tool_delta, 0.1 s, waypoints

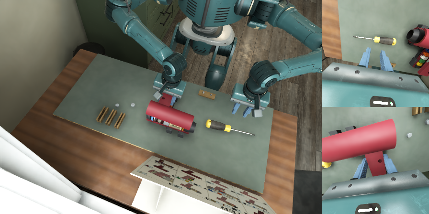R 45 739 497, -8 100 2, -94 -9 34, 45. L 309 683 413, 0 100 0, -94 0 34, 28. Base. Camera 839, 3 85 53, 100 -3 0

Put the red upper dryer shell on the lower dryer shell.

R500495525501500500493 L500500500500501500500 B500500501
